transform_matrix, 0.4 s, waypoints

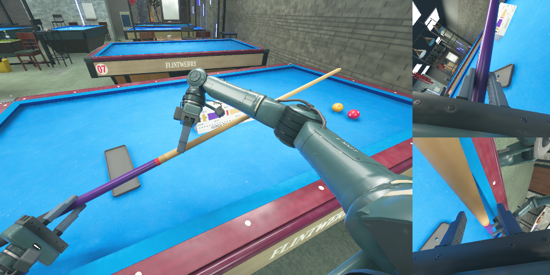R 500 -127 232, -47 49 -73, -78 16 61, 56. L 495 170 144, 74 -67 -2, -26 -26 -93, 23. Base. Head -24 36. Camera 110 -35 555, 74 -33 -59, -41 -91 0
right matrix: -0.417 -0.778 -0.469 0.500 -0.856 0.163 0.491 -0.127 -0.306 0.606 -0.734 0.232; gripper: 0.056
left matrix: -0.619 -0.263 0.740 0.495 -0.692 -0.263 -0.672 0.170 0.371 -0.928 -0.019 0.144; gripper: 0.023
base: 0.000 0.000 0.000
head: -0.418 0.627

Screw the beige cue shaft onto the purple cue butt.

right matrix: -0.400 -0.799 -0.450 0.501 -0.859 0.157 0.487 -0.130 -0.318 0.581 -0.749 0.235; gripper: 0.094
left matrix: -0.626 -0.261 0.735 0.495 -0.690 -0.253 -0.678 0.170 0.363 -0.931 -0.022 0.145; gripper: 0.000
head: -0.416 0.627
